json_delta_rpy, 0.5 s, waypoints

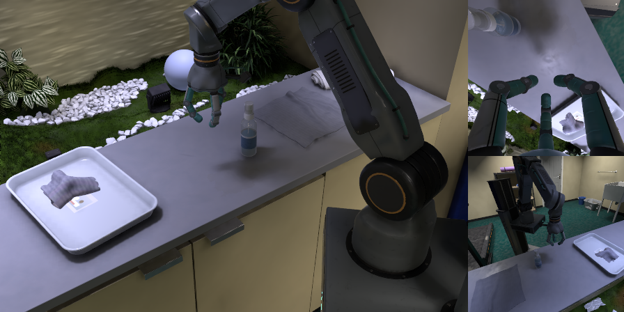R 479 -316 164, 0 0 -100, 46 89 0, 30, tips 0 -23 146, 20 11 146, -20 12 147. Camera 240 803 865, 13 -80 -58, -99 -15 -1

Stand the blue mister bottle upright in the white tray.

{"arm": {"position": {"x": -84.5, "y": -98.5, "z": 36.7}, "rotation": {"roll": 0.0, "pitch": -0.1, "yaw": 0.0}, "grip": 0.63, "thumb": {"thumb_x": 0.0, "thumb_y": -30.0, "thumb_z": 0.0}, "index": {"index_x": 26.0, "index_y": 15.0, "index_z": 0.0}, "middle": {"middle_x": -26.0, "middle_y": 15.0, "middle_z": 0.0}}}
